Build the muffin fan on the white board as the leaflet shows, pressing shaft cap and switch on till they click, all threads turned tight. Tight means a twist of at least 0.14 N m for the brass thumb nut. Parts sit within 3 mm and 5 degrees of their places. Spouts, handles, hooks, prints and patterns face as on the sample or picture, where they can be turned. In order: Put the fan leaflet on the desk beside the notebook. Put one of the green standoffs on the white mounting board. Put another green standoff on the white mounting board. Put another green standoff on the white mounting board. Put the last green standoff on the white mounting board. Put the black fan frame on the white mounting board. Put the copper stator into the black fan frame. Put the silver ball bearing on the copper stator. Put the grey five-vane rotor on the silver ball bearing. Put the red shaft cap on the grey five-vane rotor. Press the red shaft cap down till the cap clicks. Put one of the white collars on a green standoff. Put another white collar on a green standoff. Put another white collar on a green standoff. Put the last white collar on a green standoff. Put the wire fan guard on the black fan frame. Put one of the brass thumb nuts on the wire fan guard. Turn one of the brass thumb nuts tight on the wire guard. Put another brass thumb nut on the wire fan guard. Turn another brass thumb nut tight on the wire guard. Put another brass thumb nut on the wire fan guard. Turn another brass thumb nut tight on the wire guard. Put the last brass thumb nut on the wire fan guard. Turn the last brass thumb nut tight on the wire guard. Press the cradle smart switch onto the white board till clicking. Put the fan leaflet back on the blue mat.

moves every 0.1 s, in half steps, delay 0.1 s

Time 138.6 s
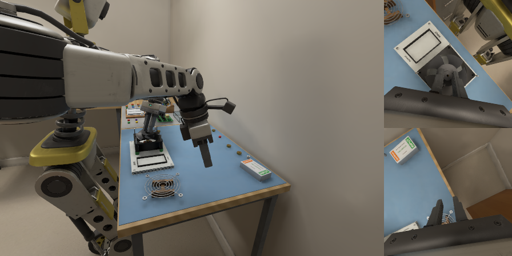C521 R516563357529596503510500400025e463502295 L454575435478592466416499554019e443504519

L498506501500496500500
L496512501500492500500
L496516501
L498518501
L500522500
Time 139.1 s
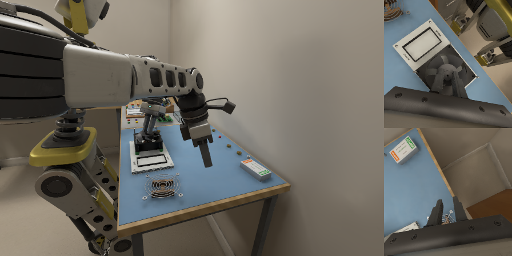C521 R516563357529596503510500400025e463502295 L454577435479592466414499551019e442505519

L500528500
L500526500e505506496
L500520500
hold
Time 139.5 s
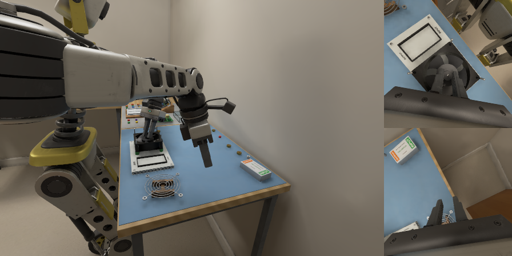C521 R516563357529596503510500400025e463502295 L454582435479591466414499551019e443508518

L500504500
hold
hold
L500504500500500500512
hold
